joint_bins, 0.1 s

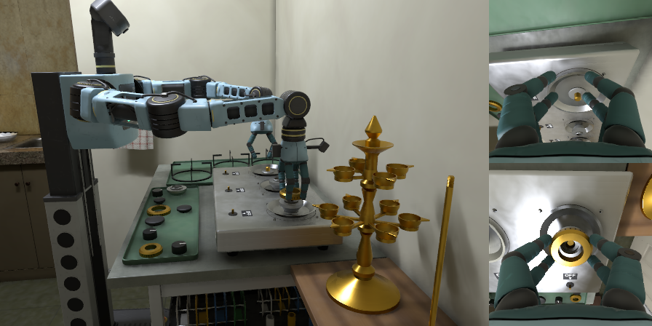R joints 82 37 -71 44 -105 95 -88, 614 -376 999, 0 0 -100, 7 -100 0, 52, tips 19 -34 131, 19 35 131, -19 35 131, -19 -34 131. L joints 91 19 -95 63 -78 79 41, 578 63 992, -1 -19 -98, 100 -4 0, 40, tips 19 28 131, 19 -28 131, -19 -28 131, -19 28 131. Torso joints 737. Base. Camera 450 -1253 1302, 5 97 -25, 100 -5 -2

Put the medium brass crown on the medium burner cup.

126 130 128 132 128 127 130 86 128 128 128 128 128 128 128 128 128 128 128 128 128 128 128 128 128 128 128 93 128 128 128 128 128 128 128 128 128 128 128 128 128 128 128 128
